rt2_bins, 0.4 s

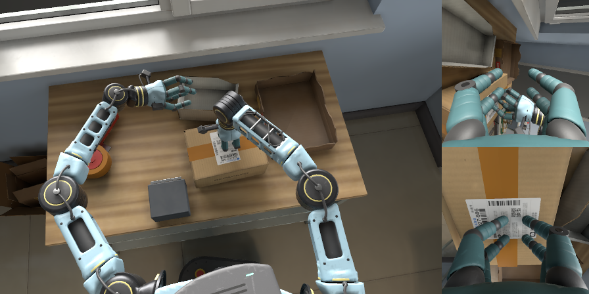R 549 46 120, 0 0 -100, 95 31 0, 21, tips 19 -18 131, 19 18 131, -19 19 131, -19 -18 131. L 652 180 217, 37 -86 -36, 17 -32 93, 40, tips 19 28 131, 19 -28 131, -19 -28 131, -19 28 131. Base. Camera 123 34 1156, 36 3 -93, 9 -100 0

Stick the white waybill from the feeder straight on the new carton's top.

0 128 118 176 128 128 128 107 128 116 127 128 140 127 128 141 127 128 117 127 129 128 127 128 128 128 163 128 128 128 128 128 128 128 128 128 128 128 128 128 128 128
